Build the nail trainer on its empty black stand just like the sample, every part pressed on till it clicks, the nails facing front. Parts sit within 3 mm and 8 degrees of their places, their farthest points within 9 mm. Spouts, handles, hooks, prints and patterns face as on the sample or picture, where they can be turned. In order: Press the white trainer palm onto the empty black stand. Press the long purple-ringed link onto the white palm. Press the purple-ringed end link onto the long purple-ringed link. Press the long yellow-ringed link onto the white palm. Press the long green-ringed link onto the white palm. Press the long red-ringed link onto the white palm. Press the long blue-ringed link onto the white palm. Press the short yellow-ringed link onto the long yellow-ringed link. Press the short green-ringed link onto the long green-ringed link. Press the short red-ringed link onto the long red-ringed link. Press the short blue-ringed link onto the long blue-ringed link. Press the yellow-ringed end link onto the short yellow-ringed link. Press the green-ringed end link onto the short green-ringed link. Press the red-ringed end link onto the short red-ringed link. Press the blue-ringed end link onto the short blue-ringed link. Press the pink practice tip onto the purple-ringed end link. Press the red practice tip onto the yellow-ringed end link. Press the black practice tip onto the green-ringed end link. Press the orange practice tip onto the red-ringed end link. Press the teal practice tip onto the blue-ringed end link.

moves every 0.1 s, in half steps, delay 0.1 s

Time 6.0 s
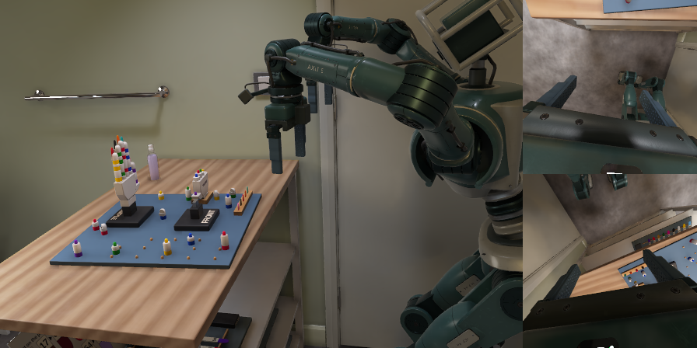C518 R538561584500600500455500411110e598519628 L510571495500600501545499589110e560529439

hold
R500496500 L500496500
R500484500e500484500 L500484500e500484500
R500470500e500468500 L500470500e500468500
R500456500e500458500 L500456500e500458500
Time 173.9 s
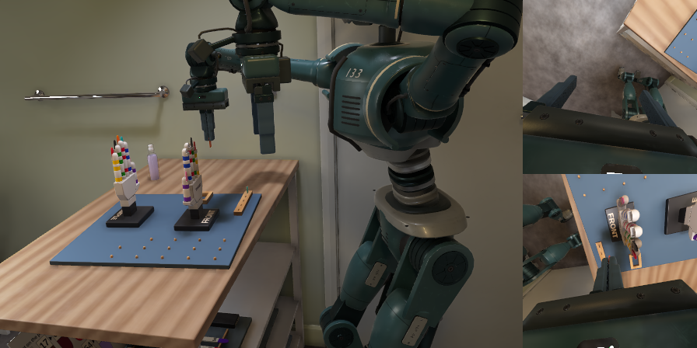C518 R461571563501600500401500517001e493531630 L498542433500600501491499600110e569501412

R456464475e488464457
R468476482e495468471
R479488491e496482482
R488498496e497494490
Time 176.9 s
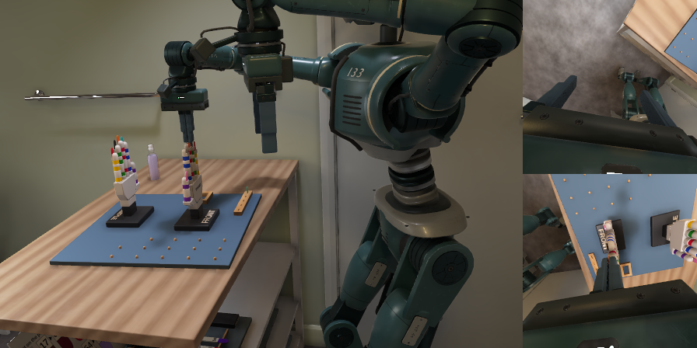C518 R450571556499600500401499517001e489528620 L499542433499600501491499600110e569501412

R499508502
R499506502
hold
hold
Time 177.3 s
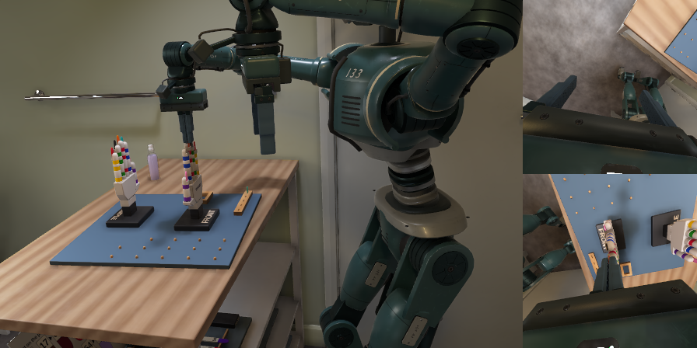C518 R450571556500600500401500517001e489528620 L498542433500600501491499600110e569501412

hold
R500500500
hold
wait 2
R500500500500500500515
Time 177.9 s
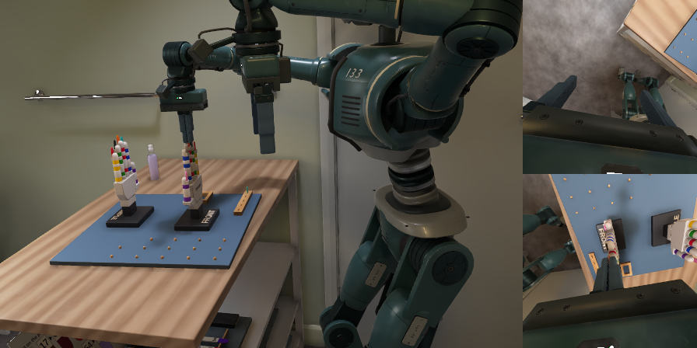C518 R450571556500600500401500517001e489528620 L498542433500600501491499600110e569501412

hold
hold
hold
hold
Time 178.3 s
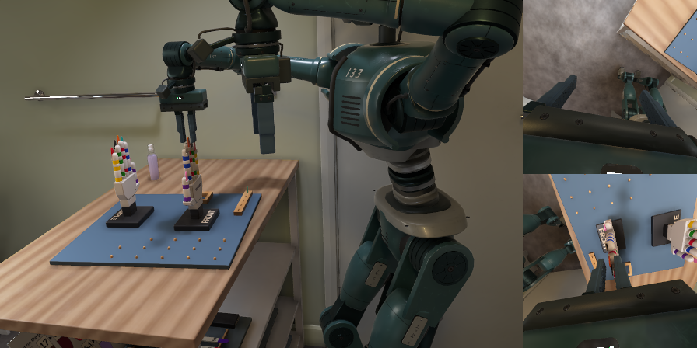C518 R450571556500600500401500517016e489528620 L498542433500600501491499600110e569501412

R500492500
R502482504
R512474517
R526474535
R540486559
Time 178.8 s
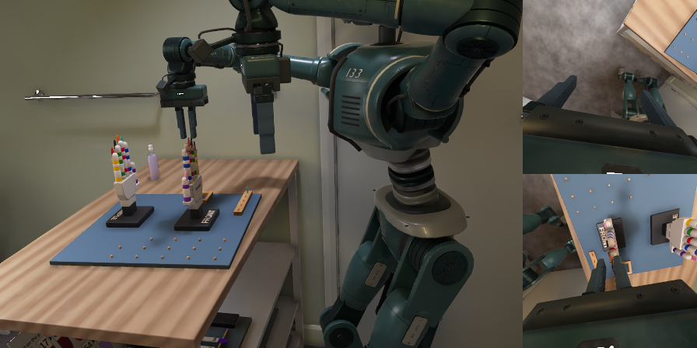C518 R451568558500600500401500517016e490527621 L498542433500600501491499600110e569501412

R552502576
R557520583
R556534580
R553544575
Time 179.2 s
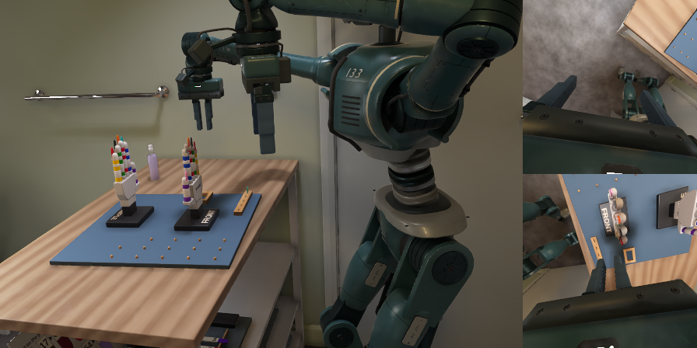C518 R461568573500600500401500517016e498528637 L498542433500600501491499600110e569501412

R553552575
R550560570
R543568565500502500500
R539574557
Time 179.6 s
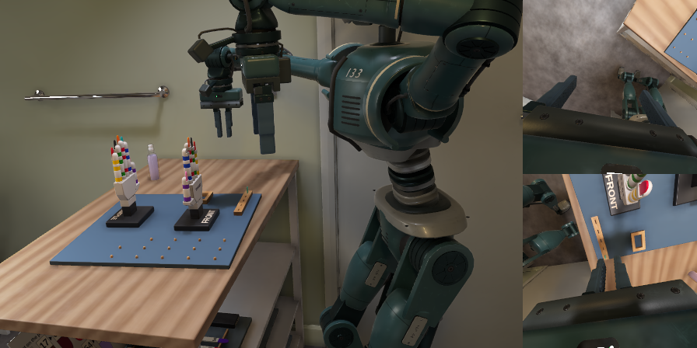C518 R472579588500600500401500517016e512535652 L498542433500600501491499600110e569501412

R538582553
R531590545
R524594537
R517590526
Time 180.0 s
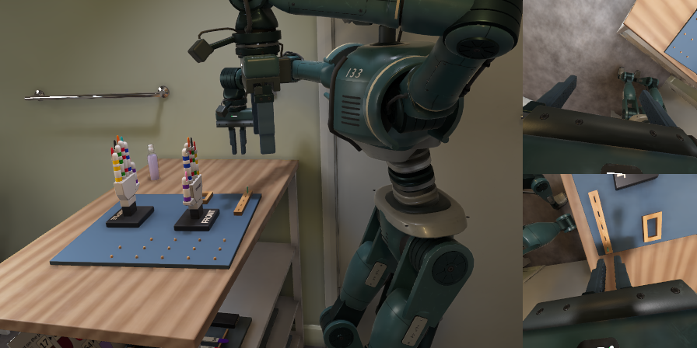C518 R480596600500600500402500518016e524541661 L498542433499600501491499600110e569501412

R512582517e512514504
R505564509e503510500
R502546504e498506499
R502530501
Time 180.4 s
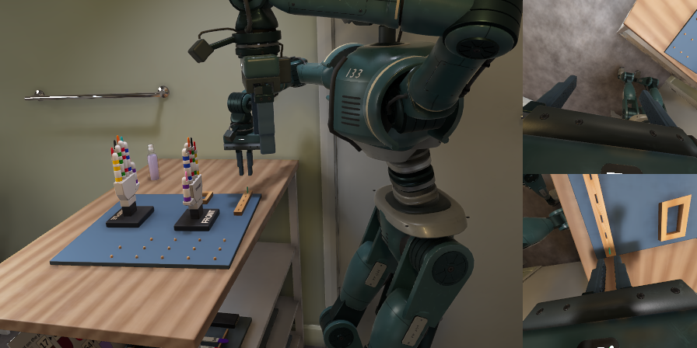C518 R482613604500600500402500517016e528545663 L498542433500600501491499600110e569501412

R500520500
R500512500
hold
hold
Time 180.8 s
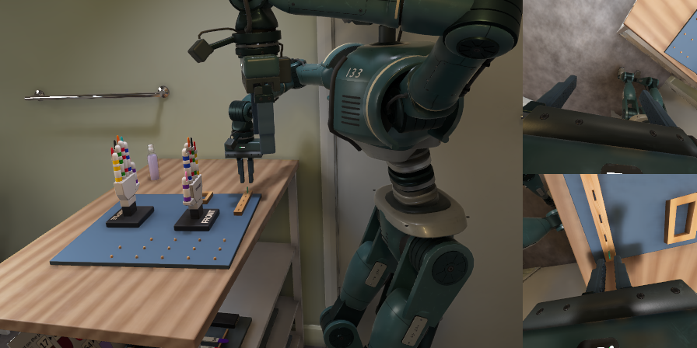C518 R483618604500600499402500517016e528546662 L498542433500600501491499600110e569501412

R500512500
R500524500503500500500
R500530500
R498526499
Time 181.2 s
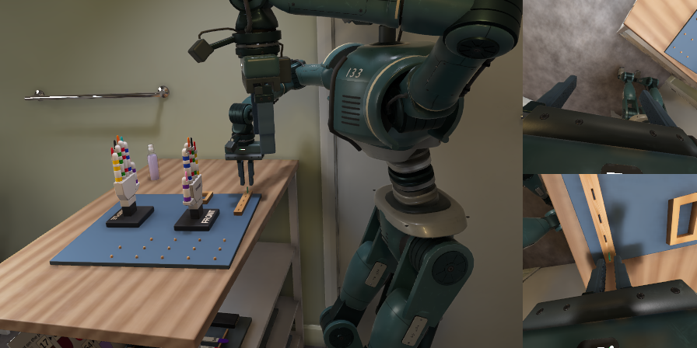C518 R483621604500600500402500518016e527546662 L498542433499600501491499600110e569501412

R500516500
hold
hold
R500500500
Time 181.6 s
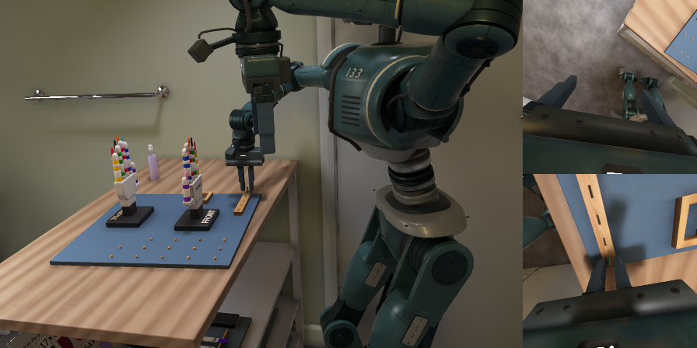C518 R483624604500600501402500518016e526548661 L498542433500600501491499600110e569501412

R500500500500500500484
hold
hold
hold
R498498499
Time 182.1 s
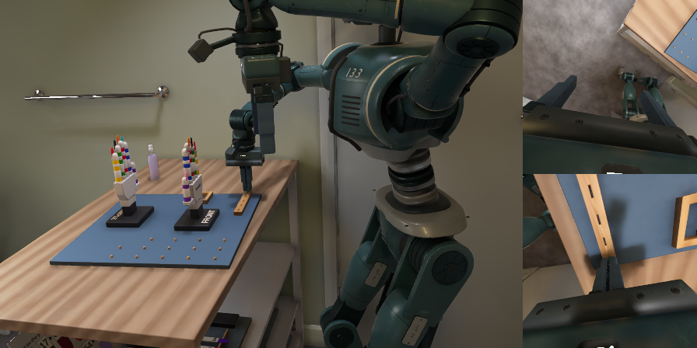C518 R483624604500600501402500518002e526548661 L498542433500600501491499600110e569501412

R498484499
R500464497
R497436488
R494414472
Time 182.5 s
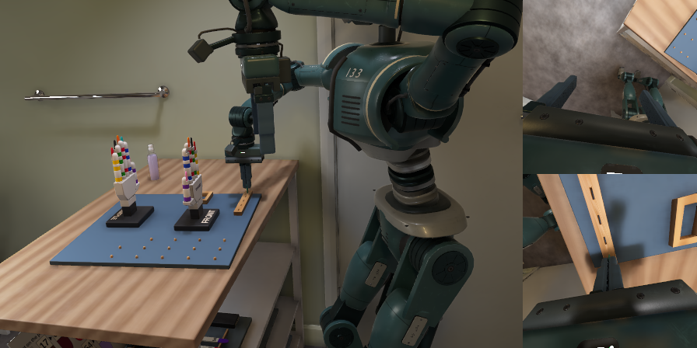C518 R483621604500600501402500518001e526547662 L498542433500600501491499600110e569501412

R491406457
R488408447
R481410440e445470467 Le500502500
R477414436e440468460
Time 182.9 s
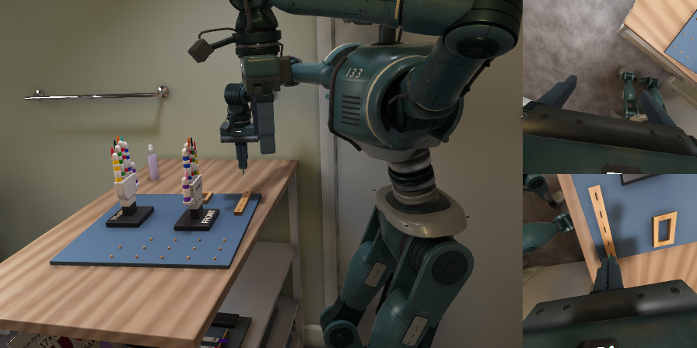C518 R481602595500600501402500517001e521543659 L498542433500600501491499600110e569501412

R474418433e437464450
R470424431498500499500
R463424430
R458426431
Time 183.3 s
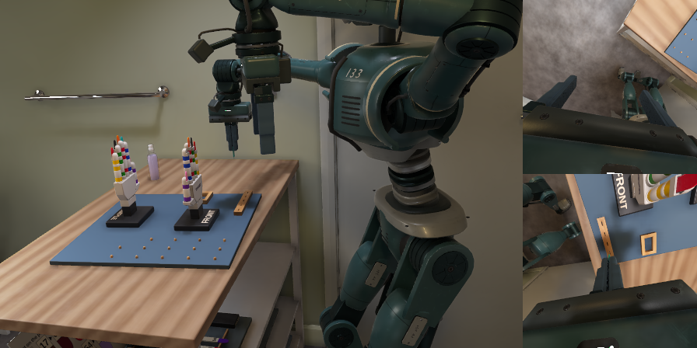C518 R475584581500600501402500518001e508535649 L498542433500600501491499600110e569501412

R453430430
R449436432500498500500
R442440431
R435448434
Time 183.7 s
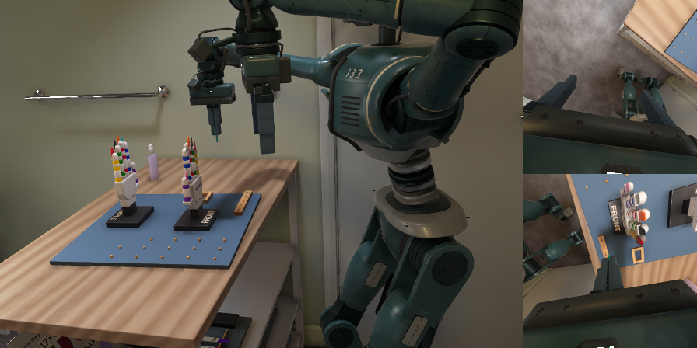C518 R465569567501600501401500517001e496528634 L498542433500600501491499600110e569501412

R436466439
R441484449
R456506465
R475520483
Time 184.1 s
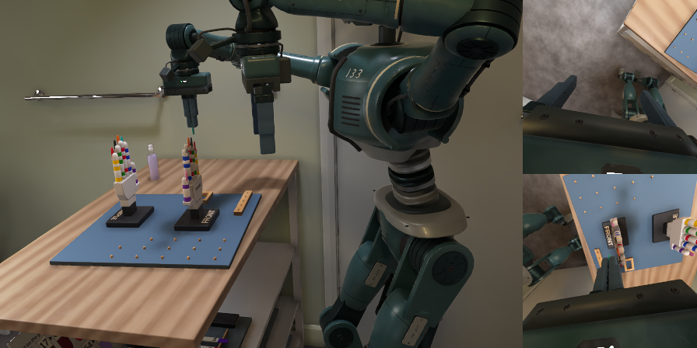C518 R452561554501600501401501517001e489524617 L498542433499600501491499600110e569501412

R488522496
R496516499
hold
hold
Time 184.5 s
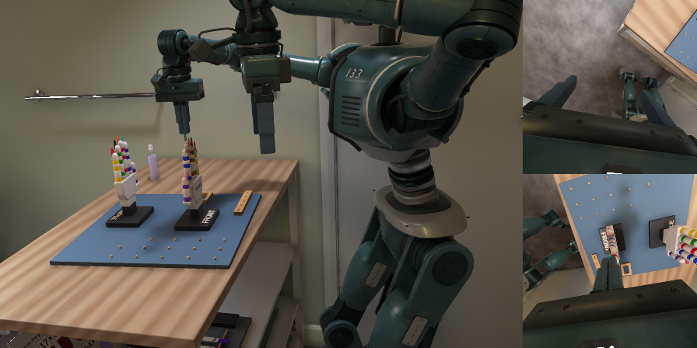C518 R449565551500600501401500517001e488525614 L498542433500600501491499600110e569501412

hold
R500510503499500502500
R502518504
R503524502
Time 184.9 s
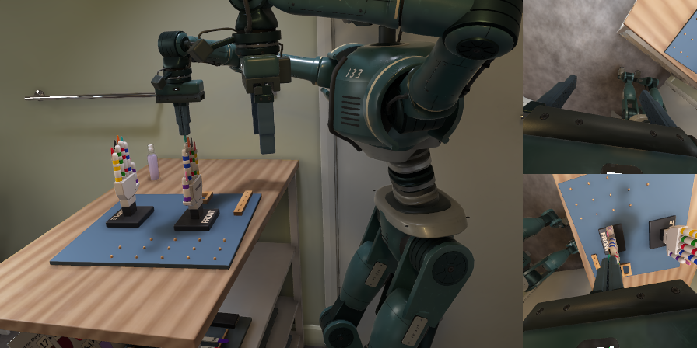C518 R449566551500600500401500517001e488526614 L498542433499600501491499600110e569501412

R500522500500502500500
R497520500
R496516502
R497516500
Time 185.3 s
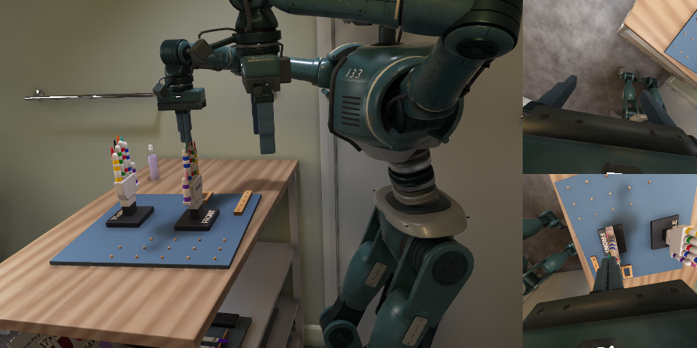C518 R449570552500600500402500518001e488528615 L498542433500600501491499600110e569501412

R500518500
R500524500
R499532502
R499532502
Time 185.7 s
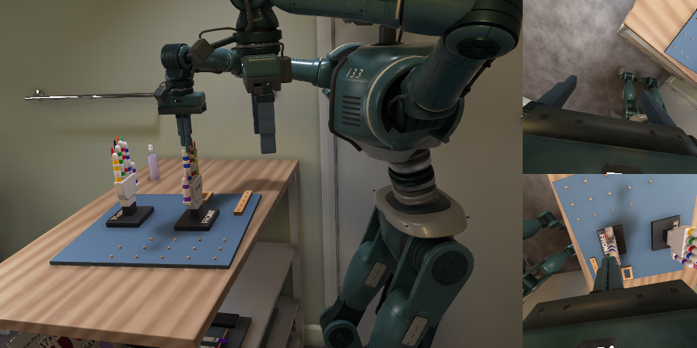C518 R449573552499600500402499518001e488529616 L498542433499600501491499600110e569501412

hold
R499514502
R499504502
R499502502
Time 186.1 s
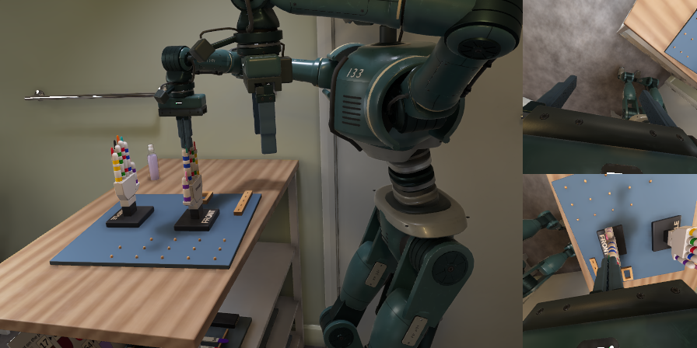C518 R449574552499600500402499518001e488530616 L498542433499600501491499600110e569501412

hold
R500502500
hold
R500502500500500500529
hold
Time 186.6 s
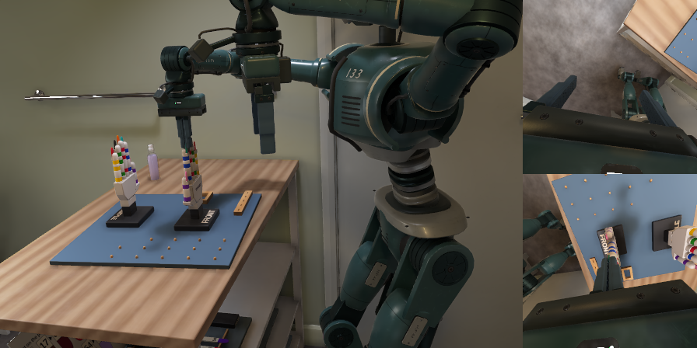C518 R449574552500600500402500518001e488530616 L498542433499600501491499600110e569501412

hold
hold
hold
hold
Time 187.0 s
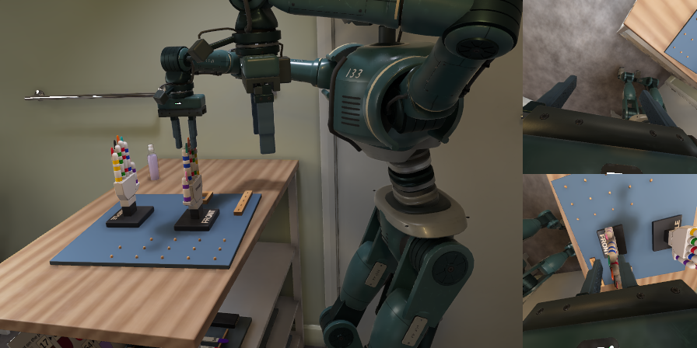C518 R449574552500600500402500518030e488530616 L498542433500600501491499600110e569501412

R500498500
R500488500
R504474498
R519454492e506472499
R535440484e507464498
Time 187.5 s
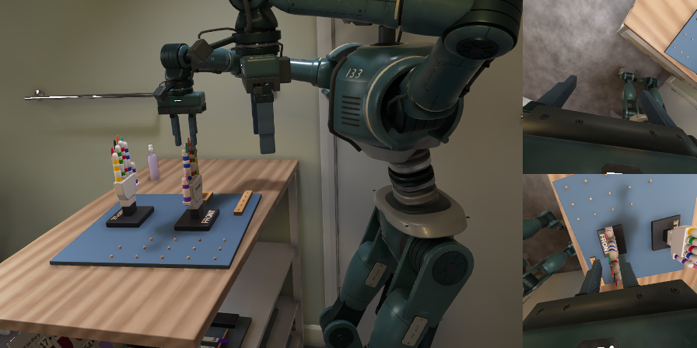C518 R449571552500600500402500518030e488529616 L498542433500600501491499600110e569501412

R553440478
R565446475e510458497
R567456474e514452498
R559468477e511464496
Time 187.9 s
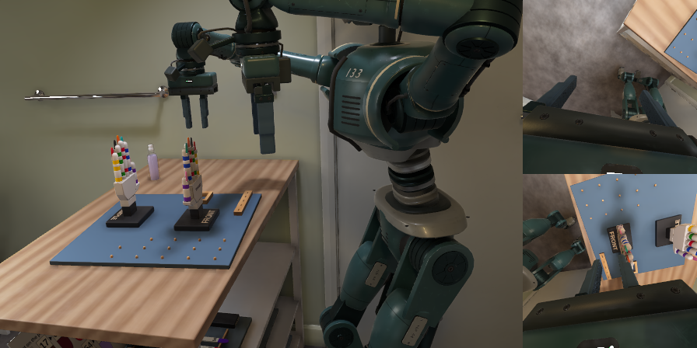C518 R459559548499600500402499518030e489521615 L498542433500600501491499600110e569501412

R539486483e505484497
R520498490
hold
R503500500
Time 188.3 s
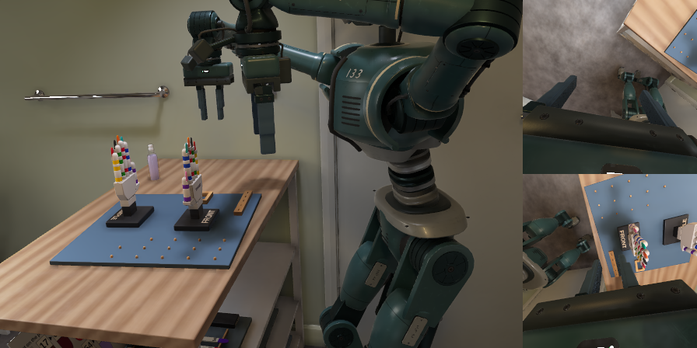C518 R468555544499600500402499518030e491516615 L498542433500600501491499600110e569501412

hold
hold
hold
hold
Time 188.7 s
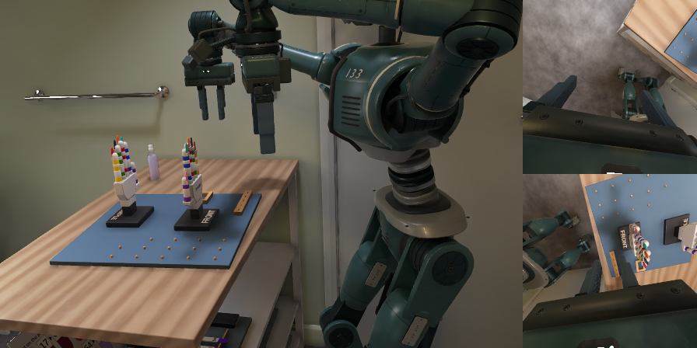C518 R469555544500600500402500518030e491516615 L498542433500600501491499600110e569501412

hold
hold
hold
hold
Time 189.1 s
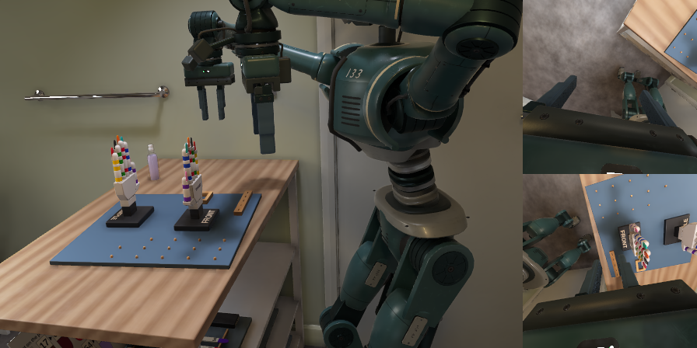C518 R469555544500600500402500518030e491516615 L498542433500600501491499600110e569501412

hold
hold
hold
hold
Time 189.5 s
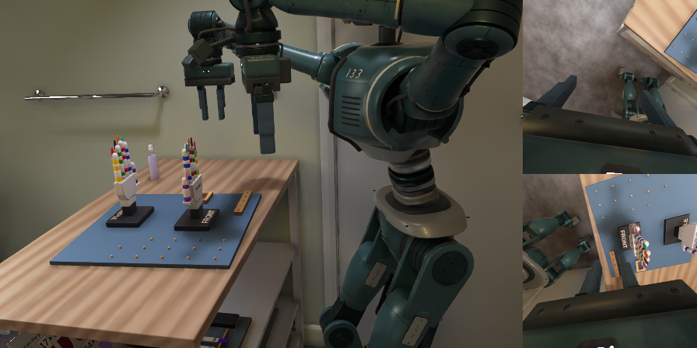C518 R469555544500600500402500518030e491516615 L498542433500600501491499600110e569501412

done
